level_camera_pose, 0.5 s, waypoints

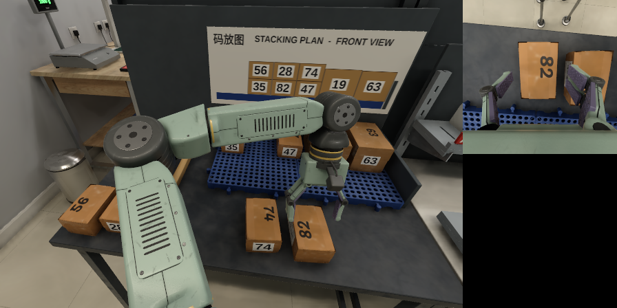R 194 432 325, -2 97 -26, -100 0 7, 96. Base. Head -1 38. Camera 1352, 0 61 79, 100 0 0
R548608331498597474400500507096 B500500500 E500500

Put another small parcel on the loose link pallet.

R549624331498597474400500507096 E499500
